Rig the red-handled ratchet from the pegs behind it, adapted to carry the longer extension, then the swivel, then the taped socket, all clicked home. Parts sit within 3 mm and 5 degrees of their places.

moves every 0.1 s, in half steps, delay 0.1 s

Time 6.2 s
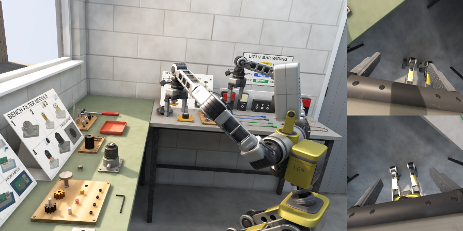C520 R596596604500600500568500573110e666559602 L512605549499600499569501572110e547576491

hold
R500498500 L500498500
R500490500e500490500 L500490500e500490500
R500480500e500478500 L500480500e500478500
R500470500e500468500 L500470500e500468500
R500462500e500462500 L500462500e500462500
R500452500e497458499 L500452500e501458502
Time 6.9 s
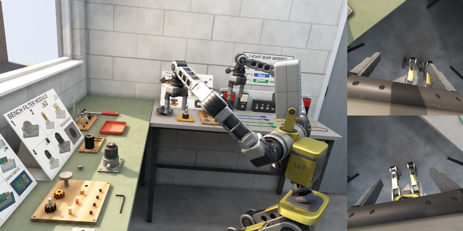C520 R596592604500600500568500573110e666555602 L512601549499600499569501572110e547572491

R500448500e497458499 L500448500e502456506
R500452500e497458499 L500450500e502456504
R500458500e500458500 L500456500e500458500
R500458500e500458500 L500460500e500458500
R500458500e500458500 L500460500e500458500
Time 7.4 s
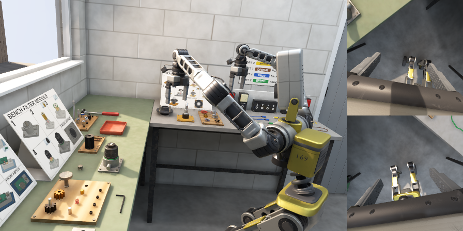C520 R596579604500600500568500573110e666544602 L512588549499600500569501572110e547560492

R500460500e500458500 L500460500e499458498
R500460500e500458500 L500458500e500458500
R500456500e500458500 L500458500e500458500
R500458500e500458500 L500458500e500458500
R500458500e500458500 L500458500e500458500
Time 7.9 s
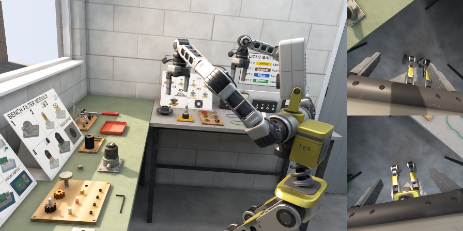C520 R596567604500600500568500573110e666533602 L512577549499600499569501572110e548549492

R500458500e500458500 L500458500e500458500
R500460500e500458500 L500460500e499458498
R500460500e500458500 L500460500e499458498
R500456500e500458500 L500456500e500458500
R500458500e500458500 L500458500e500458500
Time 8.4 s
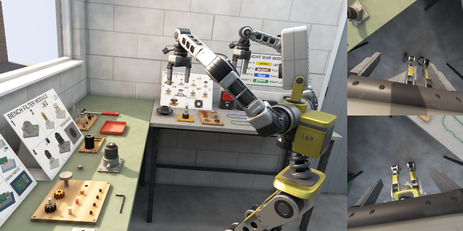C520 R596556604500600500568500573110e666521602 L512566549499600499569501572110e547538492

R500460500e500458500 L500460500e500458500
R500460500e500458500 L500460500e499458498
R500458500e500458500 L500456500e500458500
R500460500e500458500 L500458500e500458500
R500462500e501458502 L500464500e499460498
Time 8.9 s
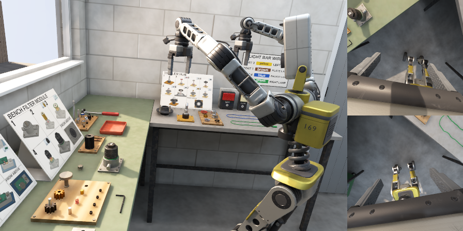C520 R596544603500600500568500573110e666508602 L512553549499600500569501572110e547524492

R500470500e503460503 L500472500e497462493
R500480500e503470503 L500480500e498472494
R500490500 L500490500
hold
hold
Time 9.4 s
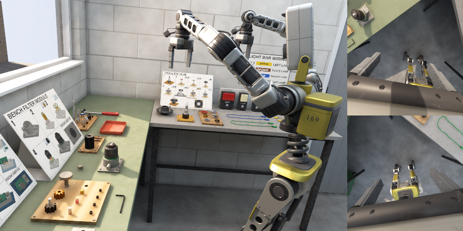C520 R596538603500600500568500573110e666501602 L512548549499600499569501572110e547518491

hold
hold
B502500502
B508500506
B516500511
B523500516
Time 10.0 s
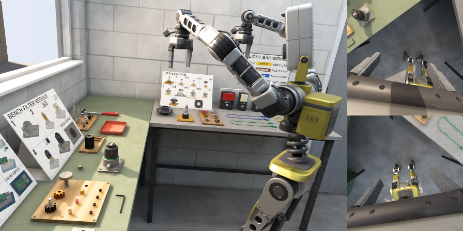C520 R595538604499600500568500573110e665502603 L512548549499600500568501573110e546518491

B530501522
L497500499 B537501527
B543501532
B549501536
B554502539
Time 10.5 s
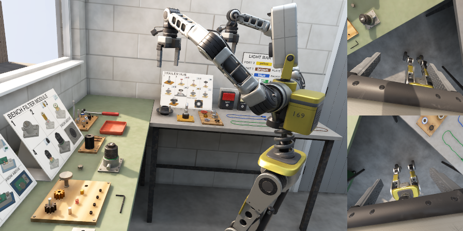C520 R572538611499600500560500580110e638502619 L494548547499600499561501580110e533518494

B559503543
B563503546
B566503549
R497500499 B569503551
B571503552
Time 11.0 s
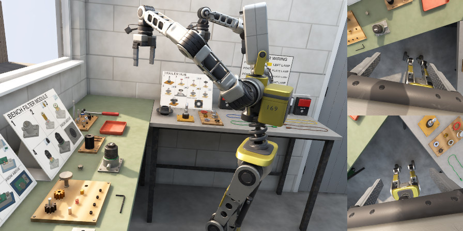C520 R536538616500600500547500588110e604502633 L468548542499600499548501588110e517518495

B572503553
B572504553
L501500497 B572504553
B572504552
B570503551
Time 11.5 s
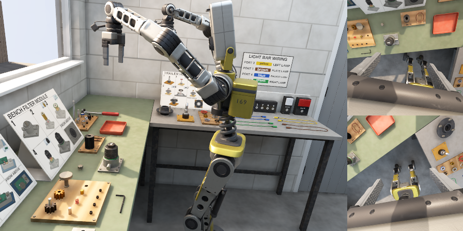C520 R488538615500600500529500596110e551502645 L437548529500600499530501595110e494518493

B567503549
B563503547
B559502544
B555502540
B550502536
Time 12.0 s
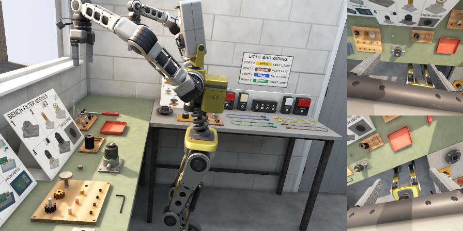C520 R446538606500600500511500599110e502502647 L411548512500600499512501599110e473518486

L501500502 B544501533
R502500499 B538501528
L503498501 B531501523
B524500518
R503498501 L501498502 B517500513
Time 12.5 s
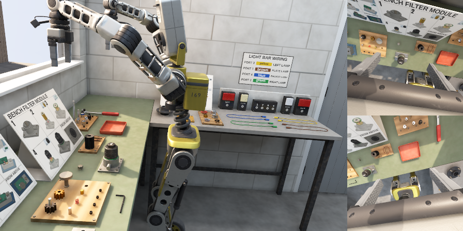C520 R419538596500600500500500600110e471502643 L396548499500600499501501600110e461518481

R503498503 B510500507
hold
hold
hold
hold
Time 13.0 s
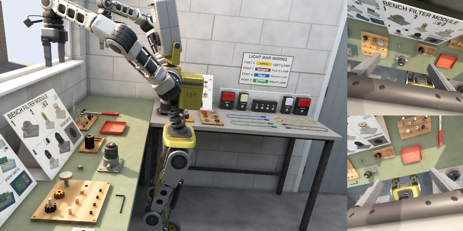C520 R414538594500600500497500600110e465502642 L393548496500600499498501600110e458518480

hold
R493516503501506502500e492506512
R486532508500514504496e484514524
R476552515501522506500e477522534
R467568519502528510497e477524534
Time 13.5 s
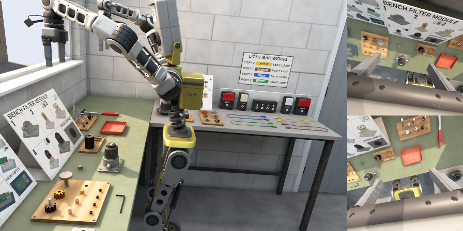C520 R413541595498600500502500600106e463503645 L393548496500600499498501600110e458518480

R461580521501532513500e476528534
R459582522501534513496e479526527
R460584524503536512500e481520517
R460584524505536511497e475524513
R460584524505536511500e473526509
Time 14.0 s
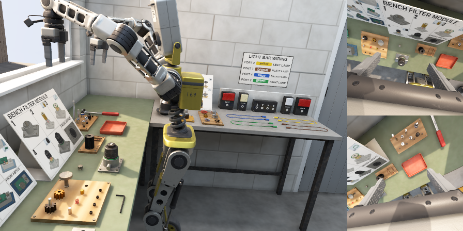C520 R403562601488599504532500595099e457510652 L393548496500600499498501600110e458518480

R461584526505536511497e471526504
R461584526507536512500e466532502
R461584526507534512497e459540500
R461584526508534509500e456548499
R463582525508536509497e456550495
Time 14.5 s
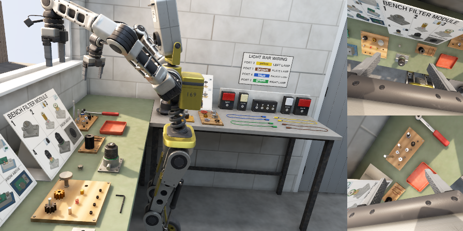C520 R391587608481597516564500577090e446521653 L393548496500600499498501600110e458518480

R463582525508536509500e455554491
R463582525510536509497e458556488
R464584527510536509500e458560483
R464584527509534507497e461562480
R466576523509532507500e466560477
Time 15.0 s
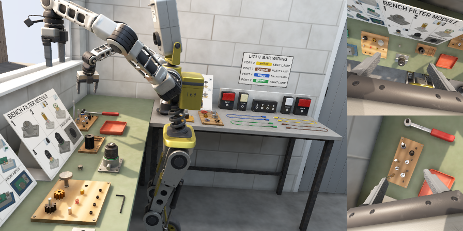C520 R381610615482594530586500551081e434537649 L393548496500600499498501600110e458518480

R472568521509528505500e470562480
R478550516508522503500e478550483
R485534511505514502500
R493516505503506503500
R498504501501502502500
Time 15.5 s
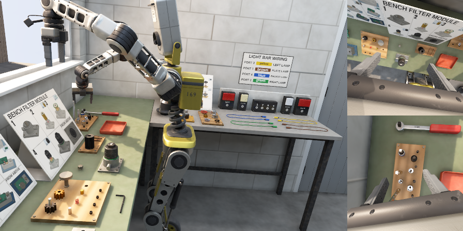C520 R375623619487591539594500533081e429547645 L393548496500600499498501600110e458518480

hold
hold
R505510511497504499491
R508524523492508497474
R510538539488514497500
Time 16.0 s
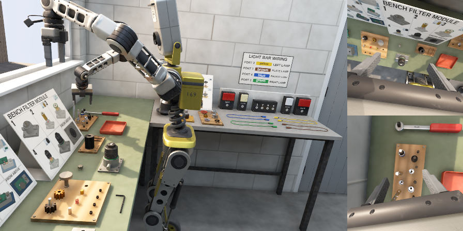C520 R375625620487591539595500531072e429548646 L393548496500600499498501600110e458518480

R512548549485520496484
R515552555485522496500
R512548549486520497494
R511536536488514498500
R508522525493510499500
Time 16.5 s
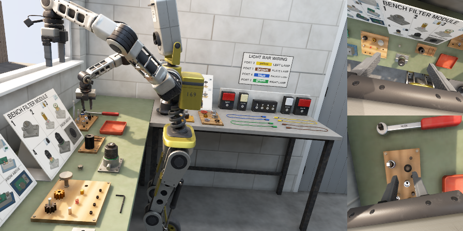C520 R378638633496596528599500513033e432555659 L393548496500600499498501600110e458518480

R503510512
R500504504498502501500
hold
hold
R502518499
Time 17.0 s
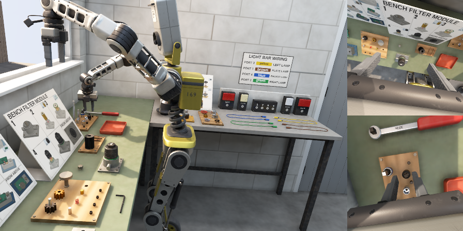C520 R379640636497597525599500510033e433556661 L393548496500600499498501600110e458518480

R502536499
R500548500
R500548500
R502538499
R500522500
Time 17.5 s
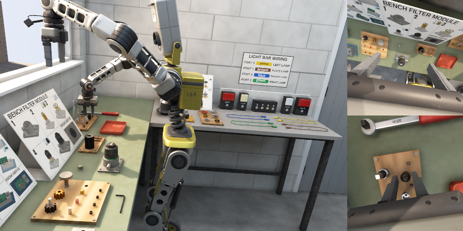C520 R379649635497597525599500510033e432561659 L393548496500600499498501600110e458518480

hold
R500502500
R500500500500500500467
hold
hold
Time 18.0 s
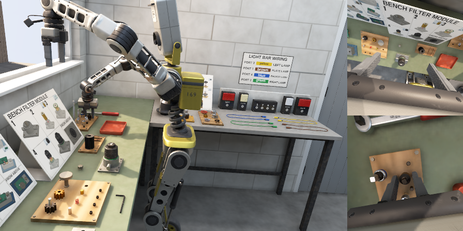C520 R379652635497597525599500510033e431563659 L393548496500600499498501600110e458518480

hold
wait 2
R501480502
R499464503500498500500
R497466508500486500500
R495478513500474500500
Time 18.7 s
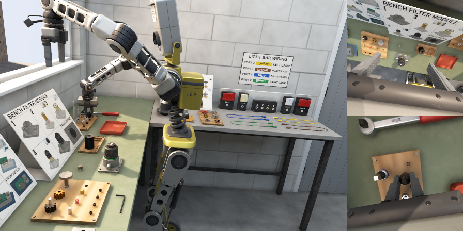C520 R379648636497597525599500511023e432561660 L393548496500600499498501600110e458518480

R492486521500466500500
R489488524500464500500
R489490531500462500500
R487490536500462500500
R485490541499462498500e521508534
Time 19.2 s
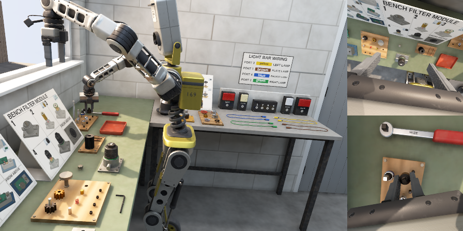C520 R377644641489597524592500540023e435558666 L393548496500600499498501600110e458518480

R482490545500462500500e522516536
R483492547500464500500
R485492546500462500500
R483494542500462500500
R482494540500462500500
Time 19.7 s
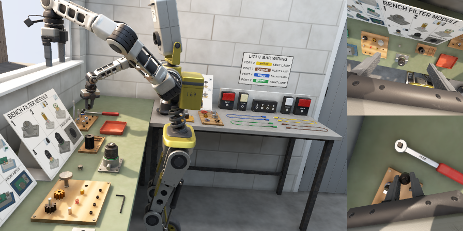C520 R373641653482597518572500569023e441560674 L393548496500600499498501600110e458518480

R483496536500462500500
R484496533500462500500
R485498526500462500500
R483500522500464500500
R473506523500472500500
